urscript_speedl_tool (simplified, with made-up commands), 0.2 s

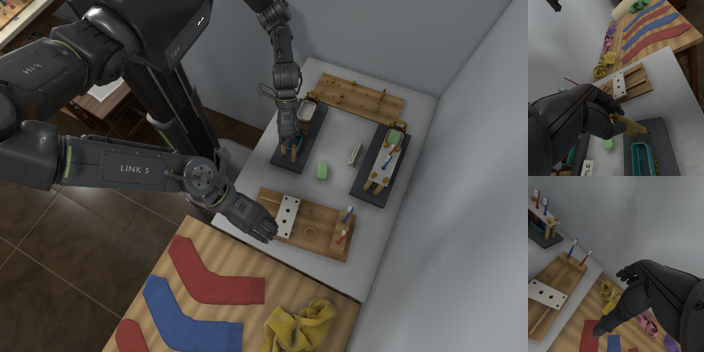R -70 642 175, 0 100 0, 89 0 -46, 81, tips 13 -10 103, 18 89 104, 3 90 105, -11 90 102, -24 88 86. L 0 825 485, 0 100 0, -3 0 100, 9, tips 12 -28 104, 20 -50 105, 5 -49 105, -8 -36 47, -18 -35 43. Base. Camera 978, -7 92 40, 100 8 0

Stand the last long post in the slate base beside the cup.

right: speedl(in_tool([0.000, 0.000, 0.000, 0.00, 0.00, 0.00]), a=5)
right: rq_move(0)
right: set_thumb([0.000, 0.000, 0.000])
right: set_index([0.000, 0.000, 0.000])
right: set_middle([0.000, 0.000, 0.000])
right: set_ring([0.000, 0.000, 0.000])
right: set_little([0.000, 0.000, 0.000])
left: speedl(in_tool([0.002, -0.002, 0.028, 0.00, 0.00, 0.00]), a=5)
left: rq_move(255)
left: set_thumb([0.000, 0.000, 0.000])
left: set_index([0.000, 0.000, 0.000])
left: set_middle([0.000, 0.000, 0.000])
left: set_ring([0.000, 0.000, 0.000])
left: set_little([0.000, 0.000, 0.000])
set_base([0.000, 0.000, 0.00])
